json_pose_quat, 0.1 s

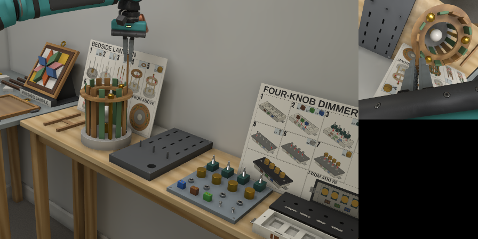R 698 -273 309, -1 0 -100, -52 86 0, 5. Camera -409 -1043 619, 83 42 -36, 47 -88 7
{"arm": {"position": [0.698, -0.273, 0.309], "rotation": [0.003, 0.268, -0.963, -0.001], "gripper": 0.005}}

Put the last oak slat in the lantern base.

{"arm": {"position": [0.697, -0.272, 0.280], "rotation": [0.002, 0.268, -0.963, -0.001], "gripper": 0.000}}
